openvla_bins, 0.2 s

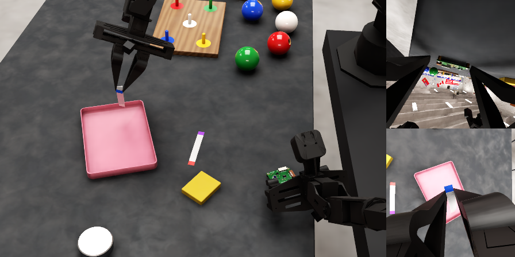R -139 -84 989, -33 89 33, -93 -24 -29, 12. L 183 99 1003, -23 -13 96, -96 22 -20, 66. Camera 779, 1 -72 -69

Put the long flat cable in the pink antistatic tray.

128 129 129 128 128 128 29 128 128 128 128 128 128 255
